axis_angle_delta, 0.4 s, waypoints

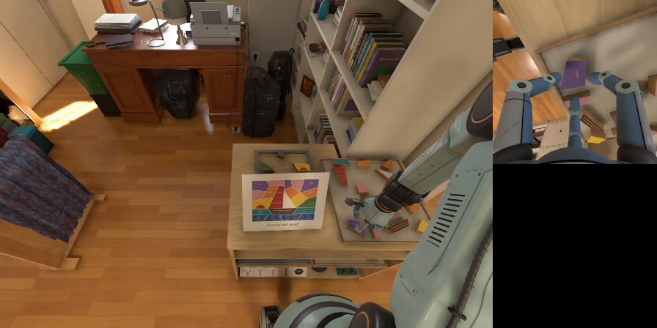R 327 -215 59, 0 1 -100, 66 -75 -1, 48, tips 0 -32 147, 27 16 146, -28 16 146. Base. Camera 44 209 798, 60 -1 -80, -1 -100 0

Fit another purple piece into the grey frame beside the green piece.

position: 0.1 0.3 -2.5; rotation: -0.61 0.59 -0.52 0.1; gripper: 4.8; index: 0.0 0.0 -0.1; middle: 0.0 0.0 0.0
base: 0.0 0.0 0.0
